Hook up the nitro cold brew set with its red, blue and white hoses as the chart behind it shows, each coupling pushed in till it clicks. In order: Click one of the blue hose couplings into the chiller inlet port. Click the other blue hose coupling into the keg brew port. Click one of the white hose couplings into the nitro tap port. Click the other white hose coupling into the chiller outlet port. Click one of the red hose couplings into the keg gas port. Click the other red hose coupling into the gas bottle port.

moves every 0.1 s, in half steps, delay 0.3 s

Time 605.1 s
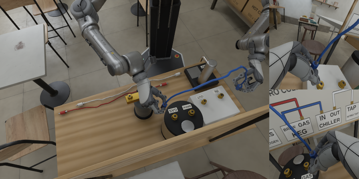C562 R528651306574562474473492404004t517537622i519565622m507549568r489547560e439610409 L618674337433564463453502588004t517464622i518434623m507451568r489453560e685637455

R575496477502500489500t503531484 L481506481496494509500t502486495i502513494
R556496484503502492500t503531484 L484504487496494507500t501486495
R540498490500502496500t503531483 L487502491497496505500t502486495
R524498496t503531483 L491500496t502486495
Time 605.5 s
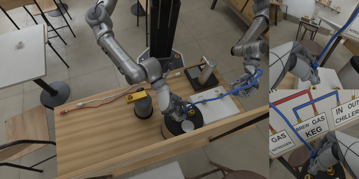C562 R548650299580556477474498404004t517537622i519565622m507549568r489547560e455614401 L613676331429556458449500586004t517464622i519434623m507451568r489453560e678646453

R507498500t503531483 L496498500497498501500
Rt503529485i505474486
Rt502524489i504479490m500500499r500500499
Rt501519492i503484493m500501498r500501498
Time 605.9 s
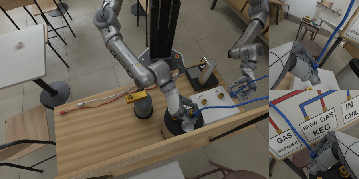C562 R556650296581554477473500404004t517537621i519565622m507549568r489547560e464615398 L611676329428553456447500585004t517464622i519434623m507451568r489453560e673651453

R500496504501500498500t501514494i502488495
Rt501514494m501500500r499500500
Rt501514494m500499501 L496496502
Rt501514494r500499501
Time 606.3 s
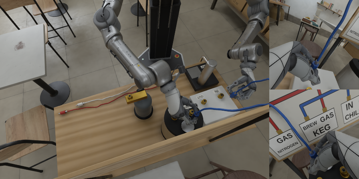C562 R556650296581554477473499404005t517537622i519566623m507549567r489547559e465615398 L611676329428553455447500585004t517464622i519434623m507451568r489453560e673652453

Rt501514494
Rt501514495m500500501
Rt501514495
Rt501514495
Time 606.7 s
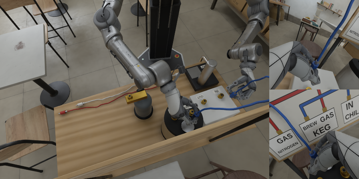C562 R556650296581553477473500404005t517536621i519566623m507549567r489547559e465615398 L611676329428553455447500585004t517464622i519434623m507451568r489453560e672652453

Rt501514494
Rt501514494
R501500510t501514495 L497498505
R505508525t501514495 L488504518503500499500
R511516543501502498500t501514495 L478512534506498499500
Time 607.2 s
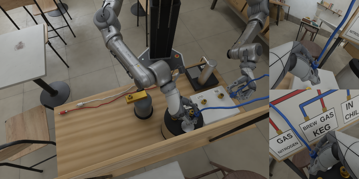C562 R556650296581553477473500404005t517536621i519566623m507549568r489546560e465615398 L611676329428553455447500585004t517464622i519434623m507451568r489453560e672652453

R512520548502502497500t501514494 L477520540506498499500
R510520544502502497500t501515494i502485494 L477522535
R506522528t501517493i502484493 L486522522503500499500e491512506
R502522511t502518493i502483492 L492520509e491506499
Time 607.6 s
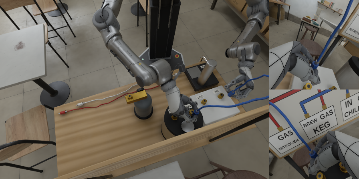C562 R557652299581553477473500404005t517536621i519566623m507549568r489546560e463616399 L609677331428554455447499585004t517464622i519434623m507451568r489453560e672653455

R501518503t501515494i501486494 L499518502e492506497
R500516504t501515494i502486494 L499516502e491508499
R500514504t501515494 L501514503t501486495e491508499
R500512504t501516494i503484493 L498512503t501486495e491508499
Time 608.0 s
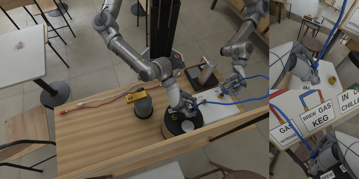C562 R558657306582552476471502404005t517536621i519566623m507549568r489546560e461621401 L606683337429555456446497584004t517464622i519434623m507451568r489453560e671657458

R500510504t502519493i504481491 L498510503t502484494i503514494e492506497
R500508504t502522491i504478489 Lt502481492i503517492e495502497
Rt502525489i503475486 Lt503478490i503520489
Rt503528487i501473483 L500504500t503475488i503523487
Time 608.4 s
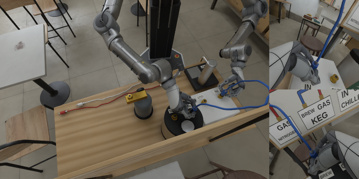C562 R558660306582552477472502404004t518537621i518566623m507549568r489546560e462623401 L606686337429555456446497584004t517464622i519434622m507451568r489453560e669658458

Rt504531485i504470481 Lt503472486i504525485
R499506502t504530485 Lt504469485i505528483
R498512503t504530485 L499512502t504470485
R498518503t504530485i506471481 L500520504t504470485
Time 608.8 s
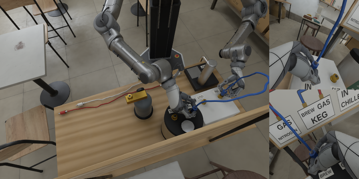C562 R559660306582552477472502404004t518537621i520566623m507549568r489546560e462623402 L606686337429555456446497584004t517463621i520434622m507451568r489453560e669658458

R498526503t504530485 L500526504t504470485
R498532503t504530485 L501528503t504470485
R498534503t503530486i506470481 L501532503t503470486
R497538501t503530486 L502536501t503470486
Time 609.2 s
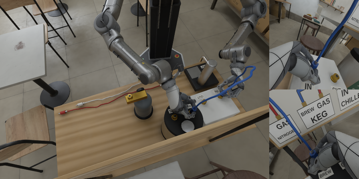C562 R559661306582552477472502404003t518537621i519566623m507549568r489546560e462624402 L606687337429555456446497584003t518463621i519434622m507451568r489453560e669659459

R496532502t503530486 Lt503471486
Rt503530486 L502528504t503471486
Rt503529487 Lt503471486
Rt503529487 Lt503471486
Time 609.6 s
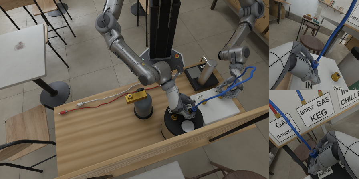C562 R559663306583551476472501404003t518538620i519566622m507549568r489546560e463624402 L605689337429554456446498584003t518463621i519434622m507451568r489453560e667660459

Rt503529487 Lt503471486
Rt503529487 Lt503471486
Rt503529487 Lt503471486
Rt503529487 Lt503471486
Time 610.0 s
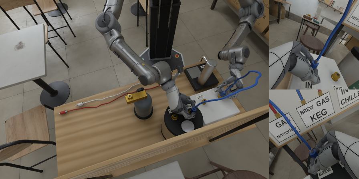C562 R559663306583551476472501404003t518538620i519566623m507549568r489546560e464624401 L605689337429554456446498584003t518462620i519434622m507451568r489453560e667661459

Rt503529487 Lt503471486
Rt503529487 Lt503471487
Rt503529487 Lt503471486
Rt503528488i506471482 Lt503472487i505527483
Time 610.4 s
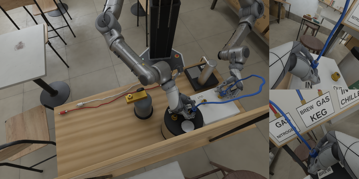C562 R559663306583551477472501404003t518538620i519566623m507549568r489546560e464624401 L605689337429555456446498584003t518462620i519434622m507451568r489453560e667661459

R496520502t501514495i502484493 L502518504t501486495i502514493
R496506502t500500499i500499500 L502502504t500501500i500501500
R496500502t500499500i501500500 L502496504i500500501
R498498503i501500500
Rt500501500i500501500 Lt500500499i500500499
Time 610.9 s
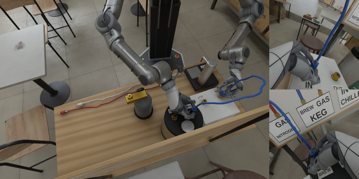C562 R559663306582552477472501404004t518538620i519567623m507549568r489546560e464624401 L605689337429555456446498584004t518463620i519433622m507451568r489453560e667660459

Rt500500499 Lt500501500i500499499
Rt499497500i499503500 Lt499503500i499497499
Ri499503499
Lt500501500
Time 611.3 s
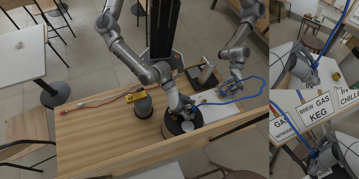C562 R558663306582552477472502404007t517535620i519569624m507549568r489546560e462624402 L606689337429555456446497584007t517465620i519431623m507451568r489453560e668660459

Ri500501500m500499505r500498505 L499498502t500501500m500501503r500501503
R492496505t499495501i499504500m500498508r500497507 L504494505t499506501i499496501m500502507r500501505
R480490509t499493502i499504501m500498508r500497507 L510486511500498500500t499507501i499495501m500502508r500501507e513490501
R464482515501500503500m500500506r500499506 L516480520501498503500t499506501m500500507r500501506e521486509
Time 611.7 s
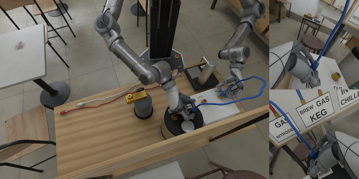C562 R559663306582552477472502404011t517532620i518572623m507549568r489546560e462624402 L606689337429555456446497584011t517467621i518429622m507451568r489454560e668660459

R451478521500498507500m500500504r500500504 L517476525501498506500m500499505r500501505e523486512
R432476525501496513500i500501500m500501503r500501503 L515470531503496507500r500501504
R412478529501496520500t500499500 L508466536506496506500m500500502r500501503
R400478533503494525500r500500501 L501464536508494505500
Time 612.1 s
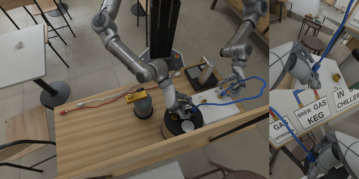C562 R555661307582553477471502404018t516527622i517576624m507546577r489543568e458623403 L608687339429555456445496583018t516474621i517424623m507454576r489455567e671658461

R399480535502492530500 L493466533509494504500
R399484535503492533500 L482468529511496502500
R397488534503492535500 L473470523513496499500
R398492532504492534500 L466472519515498495500
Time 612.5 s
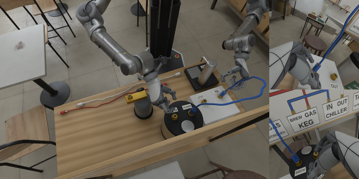C562 R537657312574563479473499404020t515525622i517576624m507547580r489544571e444614407 L610680345428553455442491581020t516475622i517424623m507453580r489456571e676655465

R397498531506492532500 L457474515515500491500e498474451
R397502531504492531500 L447480511516502489500e489474440
R397508531504492531500 L441484510518502488500e477478433
R400514530504492531500 L435488508518504483500
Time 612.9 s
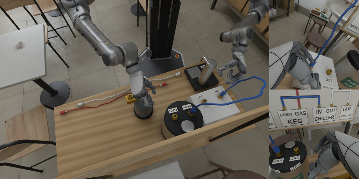C562 R515655319558580483479494402021t515525622i517576624m507547580r489543571e431601414 L605674350430557458440484578020t516475622i517424623m507453580r489456571e678652462

R402520527504490531500 L433494504519506481500
R402526527503490533500 L430500505517508480500
R403532525503490533500 L429506507517510478500e448484426
R406538525503490533500 L431512511515512476500e444482428
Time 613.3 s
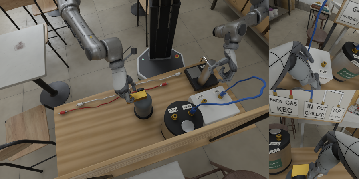C562 R490658325537592488487492401021t515525622i517576624m507547580r489543571e421593422 L592671353436570467439480576020t516475622i517424623m507453580r489456571e674648450

R409540523503490533500 L435518513515512476500e441486436
R410544521503490533500 L439526518513514475500e442492446
R412548519501488532500 L444532524512514474500e442494453
R413554520501488532500 L451536528511514472500
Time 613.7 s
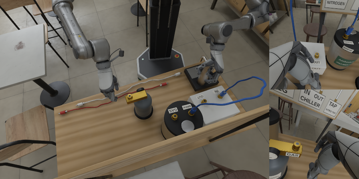C562 R471665330518598491495492400021t515525622i517576624m507547580r489543571e416590428 L579673354445581479441480578020t516475622i517424623m507453580r489456571e663645435

R415554521500490529500 L457538534510514473500
R416554520500490529500e497512505 L463542538508516472500
R416556520499488528500e498512503 L469546544508516472500
R417558518499488528500 L477548550507514471500
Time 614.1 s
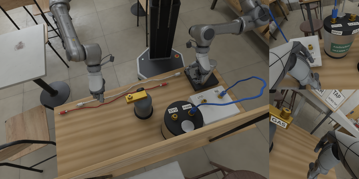C562 R448677334493600493506493400021t515525622i517576624m507547580r489543571e413591432 L566681360463592493446485583020t516475622i517424623m507453580r489456571e652644425

R416560520499490528500 L483552553508514469500
R419560519498490525500 L488552556508514469500
R419560519498490525500 L492554561506514468500e462510492
R419562519498490525500 L497556564507514467500
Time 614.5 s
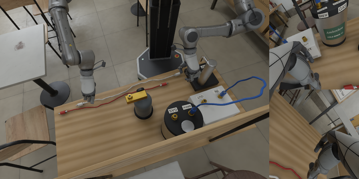C562 R429690338474596491516495401021t515525622i517576624m507547580r489543571e411593434 L560692370482598501452491587020t516475622i517424623m507453580r489456571e642645422

R422560518498492525500 L501556565508514465500
R429556518498492522500 L503554562508514465500
R439550518497492519500 L508550555508512465500
R454542513498494518500 L507540545509510468500
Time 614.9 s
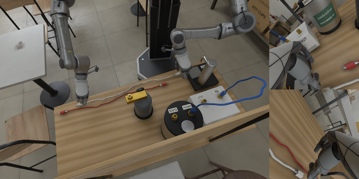C562 R412701341460591489523498403021t515525622i517576624m507547580r489543571e411599435 L560702381503600506459496591020t516475622i517424623m507453580r489456571e635648420

R471530508499496513500 L504530531510506473500e458502495
R487518506499498509500 L502520516509504479500
R496508502498498506500 L502512508507504485500
R501504503 L501506506505502492500
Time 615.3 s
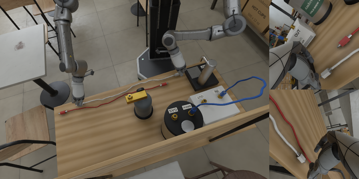C562 R397713343448584485529501404021t515525622i517576624m507547580r489543571e412607436 L562714393531594511468500595020t516475622i517424623m507453580r489456571e626652422

hold
L502498501500500500500
hold
hold
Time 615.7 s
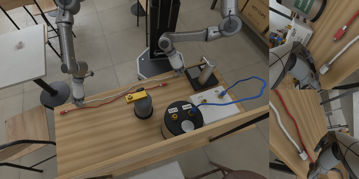C562 R396716344445582484530501405021t515525622i517576624m507547580r489543571e413611437 L562716395540590515469498595020t516475622i517424623m507453580r489456571e621652421

hold
hold
R504496505 L503500502
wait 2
R502500504 L502500501
R502510504 L501514503
R504520505498500499500 L500528504497500501500
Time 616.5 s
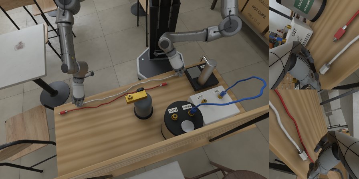C562 R396716344445582484530501405021t515525622i517576624m507547580r489543571e412611437 L562716394540590514469499595020t516475622i517424623m507453580r489456571e621652421

R503528507 L500538504
R503532507497500501500 L501540503497502501500t500499501i500501501
R502526504 L502532504t501496501i501504501
R502518504 L502522504t501495500
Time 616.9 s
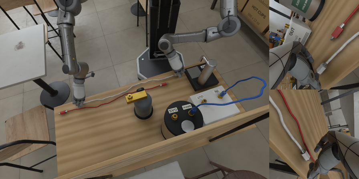C562 R396719344445582484530501405021t515525622i517576624m507547580r489543571e413613437 L562720395540590514469499595020t516475622i517424623m507453580r489456571e620653422

R500506512500508500500 L503512502t501495500i501505500
R498500518500516500500 Lt501495500i500506500
R501504510 L501500503t501495500i500505500
R503510499t500502500i500498500 Lt501495500i500505500
